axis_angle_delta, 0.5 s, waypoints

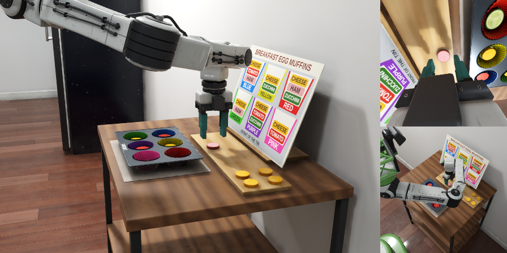R 782 97 58, 0 0 -100, -96 -28 0, 49. Base. Camera 699 -1043 442, 1 95 -31, 100 -1 0

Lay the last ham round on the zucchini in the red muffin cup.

position: 0.1 0.0 -2.9
base: 0.0 0.0 0.0
